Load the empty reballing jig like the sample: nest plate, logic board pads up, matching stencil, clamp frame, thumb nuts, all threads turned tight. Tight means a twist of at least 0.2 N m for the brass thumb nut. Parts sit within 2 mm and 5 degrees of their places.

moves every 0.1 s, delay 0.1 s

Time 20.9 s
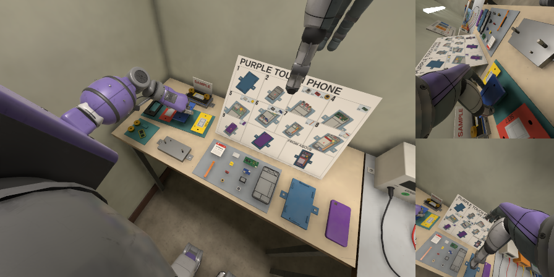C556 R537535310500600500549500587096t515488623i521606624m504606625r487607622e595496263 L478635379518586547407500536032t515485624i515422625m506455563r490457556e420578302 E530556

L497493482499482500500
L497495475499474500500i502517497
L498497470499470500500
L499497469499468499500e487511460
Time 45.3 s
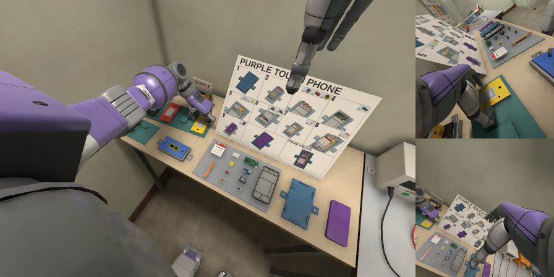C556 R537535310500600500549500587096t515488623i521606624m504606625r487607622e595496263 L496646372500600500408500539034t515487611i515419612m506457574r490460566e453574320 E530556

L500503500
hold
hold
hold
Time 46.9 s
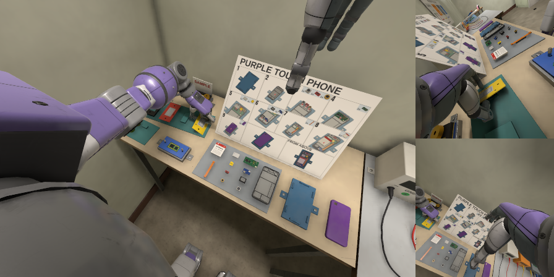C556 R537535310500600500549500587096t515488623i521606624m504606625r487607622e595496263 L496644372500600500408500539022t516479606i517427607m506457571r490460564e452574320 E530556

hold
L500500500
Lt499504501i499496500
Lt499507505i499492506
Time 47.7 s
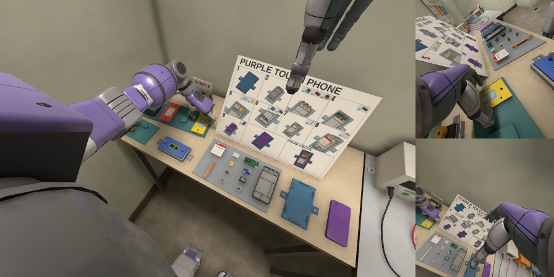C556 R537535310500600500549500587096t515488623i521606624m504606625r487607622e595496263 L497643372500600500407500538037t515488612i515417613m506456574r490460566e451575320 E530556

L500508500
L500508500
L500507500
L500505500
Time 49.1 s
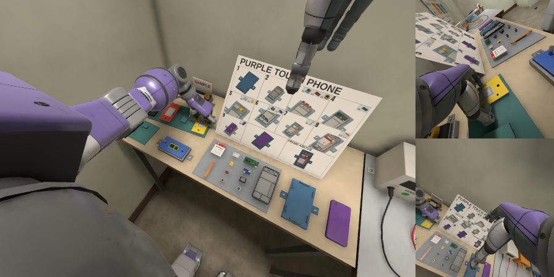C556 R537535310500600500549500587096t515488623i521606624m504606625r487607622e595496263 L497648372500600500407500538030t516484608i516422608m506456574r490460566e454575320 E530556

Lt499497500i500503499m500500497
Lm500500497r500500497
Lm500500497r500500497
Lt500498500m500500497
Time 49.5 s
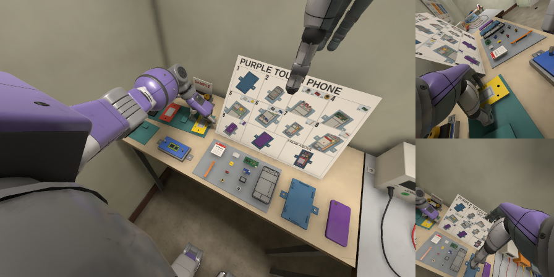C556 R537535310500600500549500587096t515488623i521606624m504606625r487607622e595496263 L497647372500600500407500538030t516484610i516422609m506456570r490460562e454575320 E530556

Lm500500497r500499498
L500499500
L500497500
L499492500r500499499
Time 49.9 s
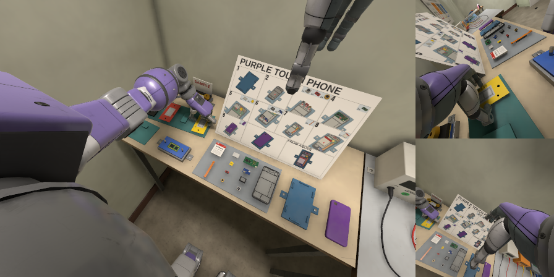C556 R537535310500600500549500587096t515488623i521606624m504606625r487607622e595496263 L497647372500600500407500538030t516484610i516422609m506456567r490459560e453575320 E530556

L499486500t500497499i500503499
L500482500t500496499i500504499m500499498r500499498
L500481500t500495499r500499498
L500486500m500499498r500499498
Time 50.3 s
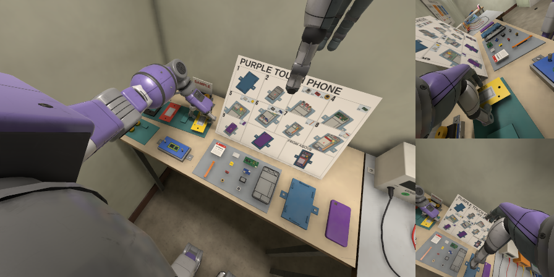C556 R537535310500600500549500587096t515488623i521606624m504606625r487607622e595496263 L497641372500600500407500538030t516484610i516423609m506456566r490458558e449575319 E530556

L500494500m500500498
Lm500500498r500500499
Lr500500499
hold
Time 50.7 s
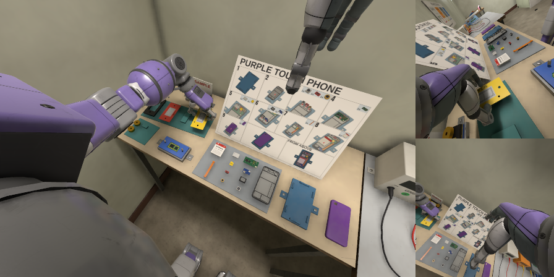C556 R537535310500600500549500587096t515488623i521606624m504606625r487607622e595496263 L497638372500600500407500538030t516484610i516423609m506455563r490457556e448575319 E530556

L498498497500504500500
L495494493500510500500
L490493488499519501500
L486494484498527502500
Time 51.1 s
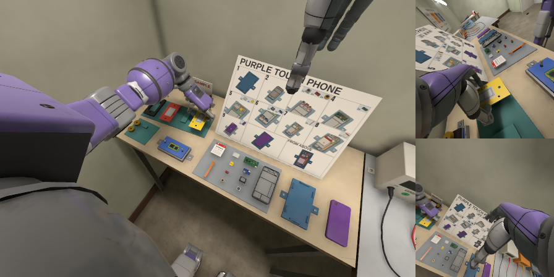C556 R537535310500600500549500587096t515488623i521606624m504606625r487607622e595496263 L494636369499600499414500552030t516484610i516423609m506455563r490457556e447574320 E530556

L484496481498531502500
L483499479499533502500
L483500478499534502500
L482500478499534503500
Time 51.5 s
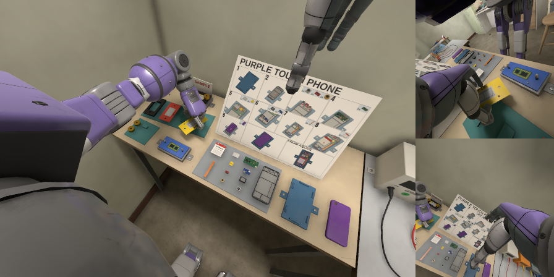C556 R537535310500600500549500587096t515488623i521606624m504606625r487607622e595496263 L487635360496600499450499586030t516484610i516423609m506455563r490457556e447572321 E530556

L482500478499533503500e492498500
L483500478499534503500e487492502
L483500478500534503500e484487504
L483501478500533503500e482484505
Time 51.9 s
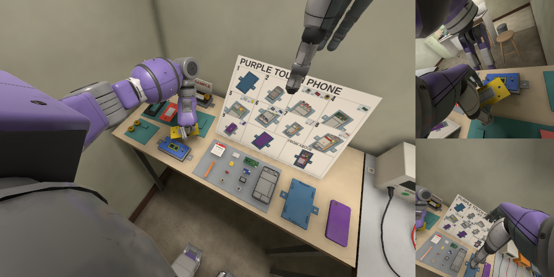C556 R537535310500600500549500587096t515488623i521606624m504606625r487607622e595496263 L479635350492600502499497600030t516484610i516423609m506455563r490457556e441569322 E530556

L483503479500531503500e484485504
L483507479501530503500e486491500
L487507483501525502500e489497498
L491507488500517501500
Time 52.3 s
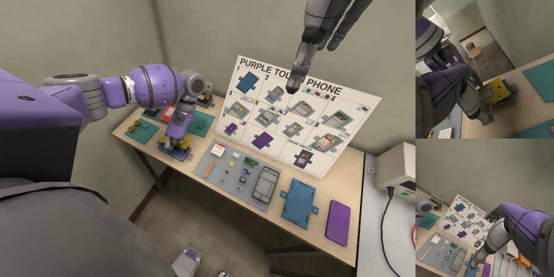C556 R537535310500600500549500587096t515488623i521606624m504606625r487607622e595496263 L473637343490599508539497592030t516484610i516423609m506455563r490457556e436565322 E530556

L495505494500509500500
L498501498500503500500
hold
hold
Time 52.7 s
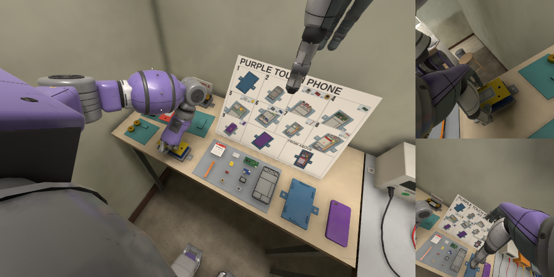C556 R537535310500600500549500587096t515488623i521606624m504606625r487607622e595496263 L471638340491599509550497587030t516484610i516423609m506455563r490457556e433565321 E530556

L501500501
L501500501499500501500
L500500502
L500502501
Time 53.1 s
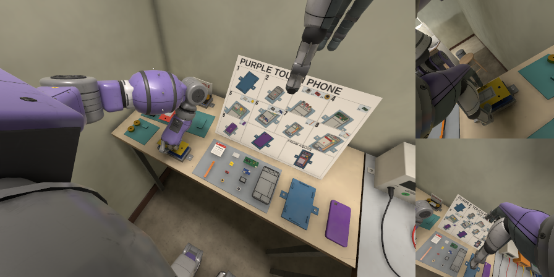C556 R537535310500600500549500587096t515488623i521606624m504606625r487607622e595496263 L471638340490599508550498587030t516484610i516423609m506455563r490457556e434565322 E530556

L500503500
L500504500
L500503500
L500502500
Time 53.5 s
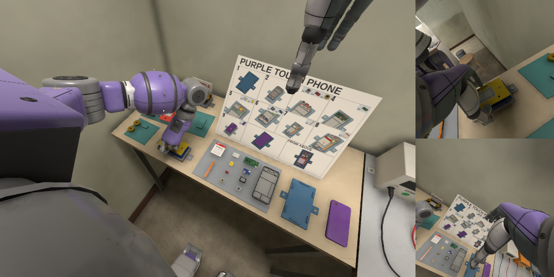C556 R537535310500600500549500587096t515488623i521606624m504606625r487607622e595496263 L471640340490599508550498587030t516484610i516423609m506455563r490457556e435566321 E530556

hold
hold
hold
L500499500
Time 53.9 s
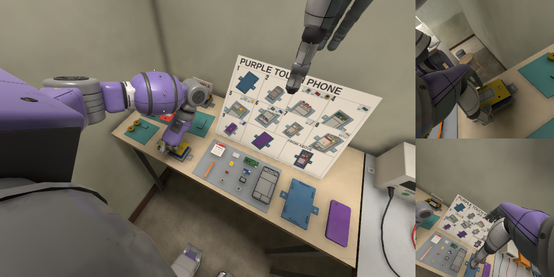C556 R537535310500600500549500587096t515488623i521606624m504606625r487607622e595496263 L471640340490599508550498587030t516484610i516423609m506455563r490457556e435566321 E530556

L500498500
L500497500501500502500
L500497500503500504500e503496503
L501497499503501505500
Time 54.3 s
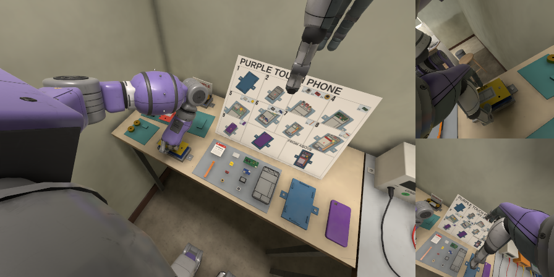C556 R537535310500600500549500587096t515488623i521606624m504606625r487607622e595496263 L471639340488599509550498587030t516484610i516423609m506455563r490457556e435566321 E530556

L500497499503501505500e505495504
hold
hold
L500500500
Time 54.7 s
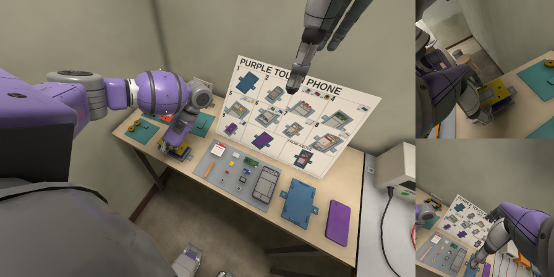C556 R537535311500600500549500587096t515488623i521606624m504606625r487607622e595496263 L471639340483598513551498586030t516484610i516423609m506455563r490457556e437564323 E530556

hold
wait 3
L500502500
L500503500
L500504500
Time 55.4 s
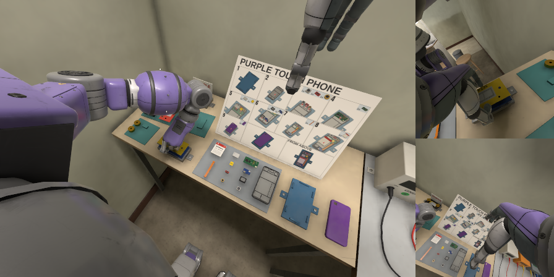C556 R537535311500600500549500587096t515488623i521606624m504606625r487607622e595496263 L471639340483598512551498586030t516484610i516423609m506455563r490457556e437564323 E530556

L500503500
L500502500
hold
hold
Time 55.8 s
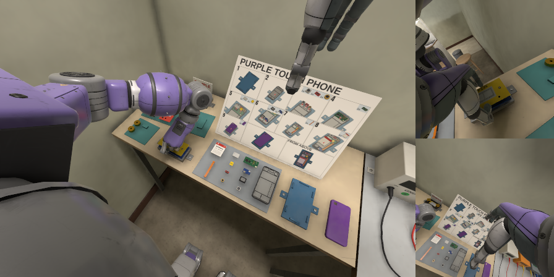C556 R537535311500600500549500587096t515488623i521606624m504606625r487607622e595496263 L471640341483598512551498586030t516484610i516423609m506455563r490457556e437565323 E530556

hold
L500504500
L500508500499499501500
L500508500
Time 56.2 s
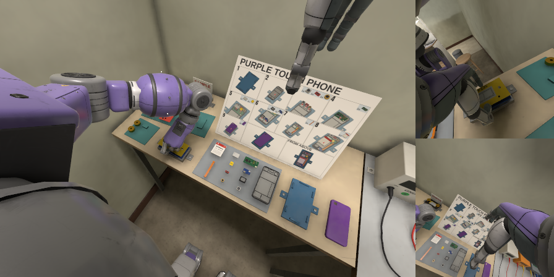C556 R537535311500600500549500587096t515488623i521606624m504606625r487607622e595496263 L471642341482598512550499586030t516484610i516423609m506455563r490457556e439566323 E530556

L500506500
hold
L500501499
hold
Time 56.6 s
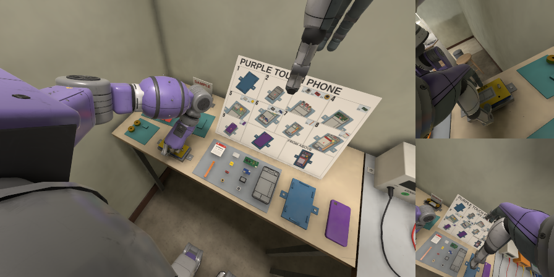C556 R537535311500600500549500587096t515488623i521606624m504606625r487607622e595496263 L471644340482598511550499587030t516484610i516423609m506455563r490457556e439566323 E530556

hold
Lt501496499i500503500
Lt500499500i500501500
Lt500501501i500500501
Lt499502503i499499502
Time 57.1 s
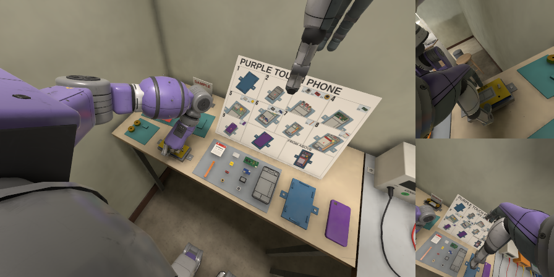C556 R537535311500600500549500587096t515488623i521606624m504606625r487607622e595496263 L471644340482598511550499587030t516484610i516423609m506455563r490457556e439566323 E530556

Lt499502504i499497504
Lt500502502i500496504m500501504r500501503
L500499500t500502501m500501506r500502506
L500493500t500502500i500498501m500500506r500503507
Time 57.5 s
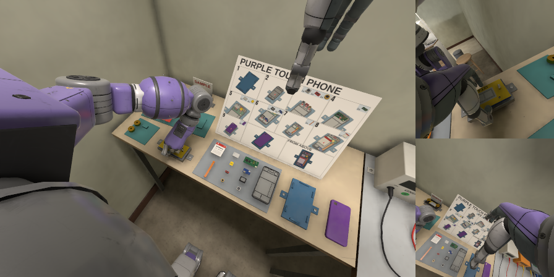C556 R537535311500600500549500587096t515488623i521606624m504606625r487607622e595496263 L471644340482598511550499587034t515487613i515420613m506456564r490457557e439566323 E530556

L500486501t500502500m500500506r500502506
L500480501m500500505r500501504e492487505
L500478500m500500504e493484507
L500485500500500500500e495489504
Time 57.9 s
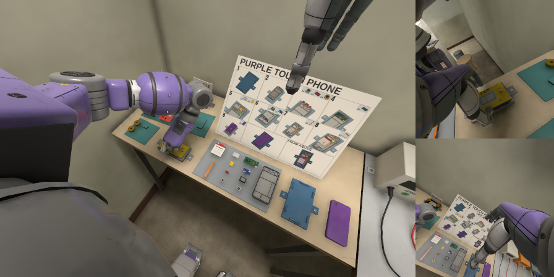C556 R537535310500600500549500587096t515488623i521606624m504606625r487607622e595496263 L471638340482598512550499587037t515489613i515418614m506456572r490460564e437563324 E530556

Lr500500501e499496501
Lm500500501
hold
hold
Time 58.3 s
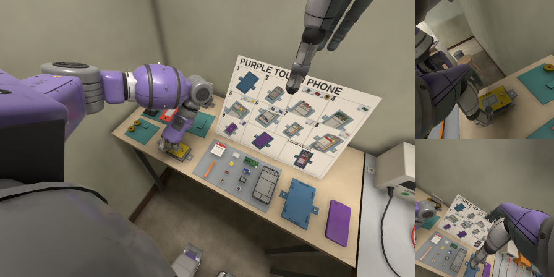C556 R537535310500600500549500587096t515488623i521606624m504606625r487607622e595496263 L471634340482598512550499587037t515489613i515418614m506456574r490460566e436560325 E530556

Lt501502503i500497504
Lt502509508i499489509
Lt502516510i500482509
Lt498519506i501483505
Lt499514502i501492502
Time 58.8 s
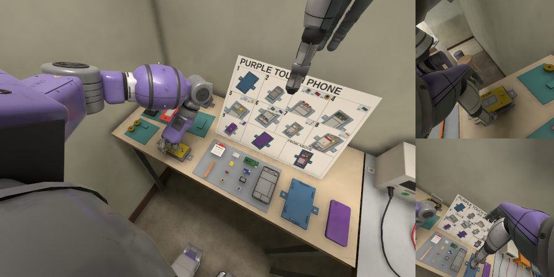C556 R537535310500600500549500587096t515488623i521606624m504606625r487607622e595496263 L471634340482598512550499587062t517505623i515399624m506456574r490460566e436561325 E530556

Lt500506500i500496500
Lt500503500
hold
Li500499500
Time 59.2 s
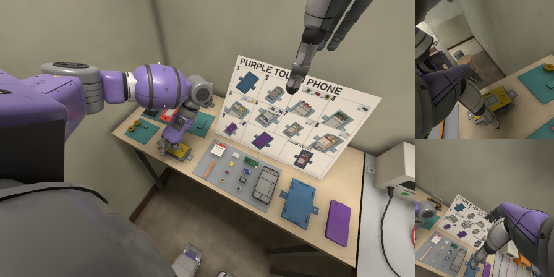C556 R537535310500600500549500587096t515488623i521606624m504606625r487607622e595496263 L471634340482598512550499587072t516512623i515395624m506456574r490460566e436561325 E530556

L501499500499498498500t499496501i500508501
L505498500498490493500t499491502i500511502
L509496500497482488500t500487501i500512501
L511495501497476483500t500487500i500505499
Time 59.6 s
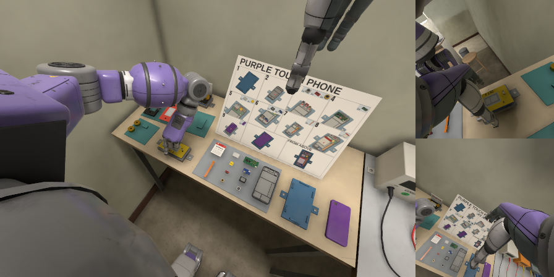C556 R537535310500600500549500587096t515488623i521606624m504606625r487607622e595496263 L473634340491599507537497593057t515504625i515407627m506456574r490460566e433560324 E530556

L512495501498471480500t500490499
L513494500500469479500t500497500
L513494500502468480500t500497500i500503499
L511495501504467481500i500504500
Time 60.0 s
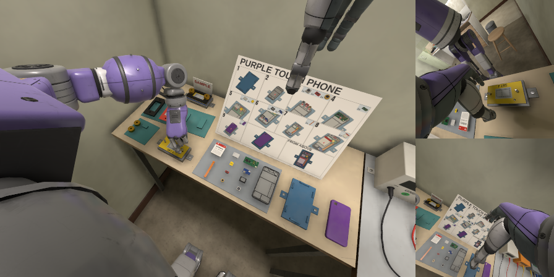C556 R537535310500600500549500587096t515488623i521606624m504606625r487607622e595496263 L480631340517598509490492599047t515495624i515410625m506456574r490460566e421557318 E530556

L511496501506466483500t500498500i500501500
L510496501508466486500t501490500i501508500m500500499r500499499e468480481
L509497502509465488500t500499500i500502500m499500500r500499500e471478483
L508498503510465490500i500500499
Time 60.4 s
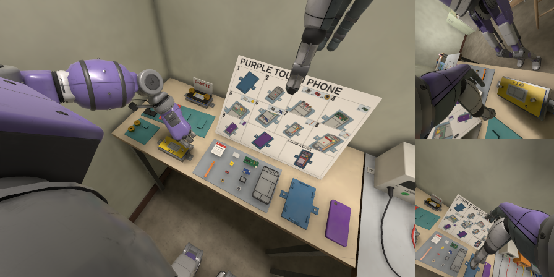C556 R537535310500600500549500587096t515488623i521606624m504606625r487607622e595496263 L485629343526591533440489579037t515488624i515417625m506456574r490459565e407550310 E530556

L507499503509466493500i500497500r500500501
L505496503507473495500
L505498502505478497500t500501500m501500500
L505499502504481498500
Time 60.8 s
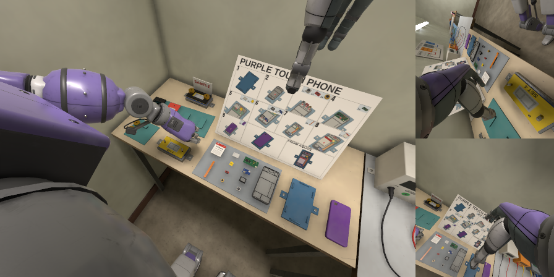C556 R537535310500600500549500587096t515488623i521606624m504606625r487607622e595496263 L486628344516585551414487549042t515492624i515414625m506456574r490459566e402546307 E530556

L505500502504480498500e498515490
L503500505504476499500e498527484
L501500508504472500500e501533482
L500499511503467500500
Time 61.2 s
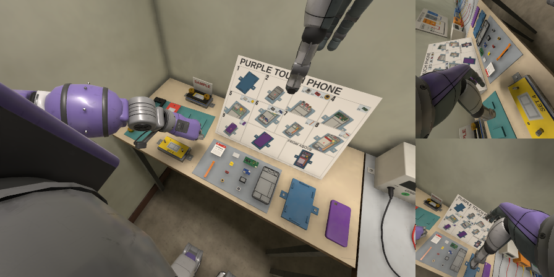C556 R537535310500600500549500587096t515488623i521606624m504606625r487607622e595496263 L487628347499582558402486517043t515493624i515414625m506456574r490459566e402552303 E530556

L500498515502463500500
L497501516500460500500
L495501518498460500500
L493501519496460498500
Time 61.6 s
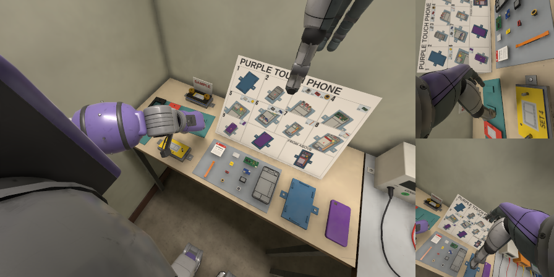C556 R537535310500600500549500587096t515488623i521606624m504606625r487607622e595496263 L485628353468581549408487463043t515493624i515414625m506456574r490459566e408570296 E530556

L491501520496460497500
L488502521495461495500
L486503522495462492500
L483503523496461490500
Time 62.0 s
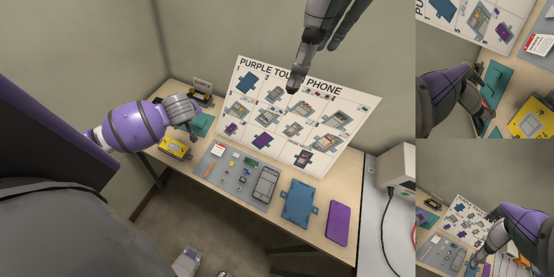C556 R537535310500600500549500587096t515488623i521606624m504606625r487607622e595496263 L479629362454588514451488414043t515493624i515414625m506456574r490459566e425586295 E530556

L481503523497462488500
L479503523498463486500
L477504523500464485500
L475505523503464484500e509505500
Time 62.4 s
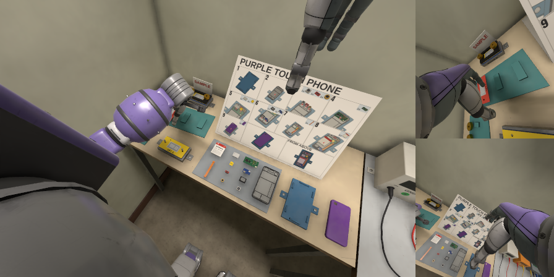C556 R537535310500600500549500587096t515488623i521606624m504606625r487607622e595496263 L470631371473596489503490401043t515493624i515414625m506456574r490459566e433590296 E530556

L473505523506464483500
L472505522509465483500
L471506521512466483500
L471507520515467484500
